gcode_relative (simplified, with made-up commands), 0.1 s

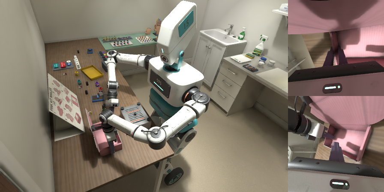R 451 -56 107, 36 63 -68, 7 -75 -66, 0. L 501 68 29, 2 18 -98, -12 -98 -18, 16. Base. Camera 675 640 953, -43 -64 -64, -85 52 5

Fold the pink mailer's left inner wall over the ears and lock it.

T1 G91 G1 X-0.5 Y13.7 Z-2.3 A3.1 B-1.7 C0.6 S0.0
T2 G91 G1 X0.0 Y0.0 Z0.0 A0.0 B0.0 C0.0 S10.0
